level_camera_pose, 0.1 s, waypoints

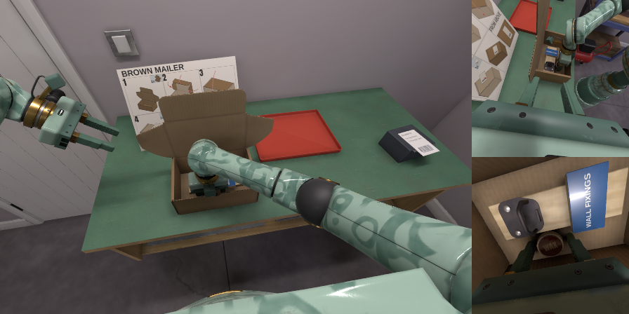R -80 619 330, 0 100 -1, 98 0 17, 63. L -309 375 359, 73 67 11, 16 -1 -99, 44. Base. Camera 635, 0 78 63, 100 0 0
R480655333500600499598500517063 L423594340573567511516499401044 B500500500

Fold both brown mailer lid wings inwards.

R480642333499600500598501517063 L423594341
